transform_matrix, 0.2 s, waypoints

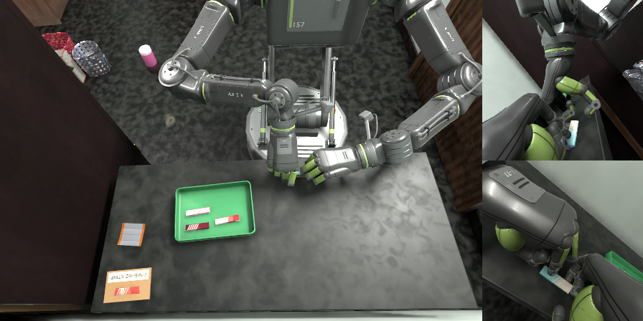R 506 -69 780, -6 1 -100, 100 6 -6, 23, tips 17 21 106, 16 73 109, 6 44 74, -10 40 66, -21 39 59. L 522 -27 799, 14 -58 -80, -18 78 -60, 0, tips 21 -44 80, 18 -47 124, 6 -43 74, -10 -40 67, -22 -39 60. Base. Camera 843 -110 1512, -44 -11 -89, -7 99 -9
right matrix: -0.063 0.996 -0.058 0.506 0.998 0.064 0.014 -0.069 0.018 -0.057 -0.998 0.780; gripper: 0.023; thumb: 0.017 0.021 0.106; index: 0.016 0.073 0.109; middle: 0.006 0.044 0.074; ring: -0.010 0.040 0.066; little: -0.021 0.039 0.059
left matrix: -0.974 -0.179 0.136 0.522 -0.225 0.781 -0.583 -0.027 -0.002 -0.599 -0.801 0.799; gripper: 0.000; thumb: 0.021 -0.044 0.080; index: 0.018 -0.047 0.124; middle: 0.006 -0.043 0.074; ring: -0.010 -0.040 0.067; little: -0.022 -0.039 0.060
base: 0.000 0.000 0.000

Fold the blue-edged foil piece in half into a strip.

right matrix: -0.063 0.996 -0.069 0.509 0.998 0.064 0.010 -0.070 0.014 -0.068 -0.998 0.780; gripper: 0.025; thumb: 0.016 0.021 0.107; index: 0.015 0.080 0.112; ring: -0.010 0.040 0.065
left matrix: -0.974 -0.180 0.135 0.523 -0.225 0.781 -0.582 -0.027 -0.001 -0.598 -0.802 0.796; thumb: 0.021 -0.045 0.080; index: 0.018 -0.049 0.125; ring: -0.010 -0.040 0.066
